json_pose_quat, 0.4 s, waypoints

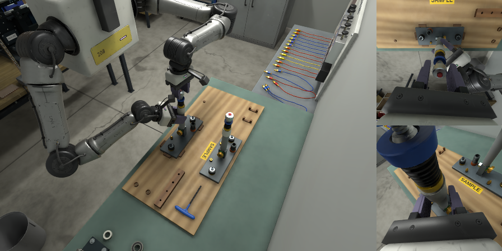R 391 -3 155, 56 68 -47, 77 -64 -1, 39. L 394 0 292, 0 1 -100, -20 -98 0, 37. Base. Camera 754 -534 865, -33 54 -77, 86 51 -1
{"right": {"position": [0.391, -0.003, 0.155], "rotation": [0.221, -0.778, -0.361, -0.464], "gripper": 0.039}, "left": {"position": [0.394, 0.000, 0.292], "rotation": [0.003, -0.995, 0.102, 0.001], "gripper": 0.037}, "base": [0.000, 0.000, 0.000]}

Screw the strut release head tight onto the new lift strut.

{"right": {"position": [0.391, -0.004, 0.155], "gripper": 0.014}, "left": {"rotation": [0.002, -0.995, 0.103, 0.000], "gripper": 0.034}}
